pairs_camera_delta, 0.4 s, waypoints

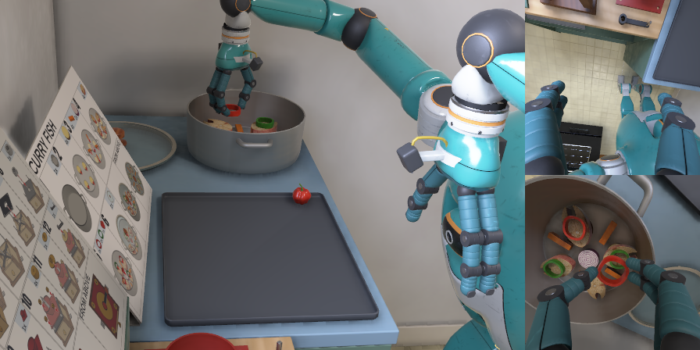R -68 -156 1434, -6 89 46, -70 29 -65, 40, tips 0 -29 145, 12 27 147, -12 29 147. L 210 80 742, -9 89 45, -26 -46 85, 126, tips 0 75 145, 12 -74 147, -12 -74 147. Base. Camera 651, 8 -89 -45

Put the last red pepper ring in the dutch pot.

R: position x=-30 y=-17 z=+99 rotation rx=+0.8 ry=-2.0 rz=+0.4 grip=-15 thumb thumb_x=+0 thumb_y=+3 thumb_z=-1 index index_x=+0 index_y=+0 index_z=-1 middle middle_x=+0 middle_y=-4 middle_z=-1 | L: position x=+0 y=+0 z=+0 | base forward=+0 left=+0 turn_left=+0.0
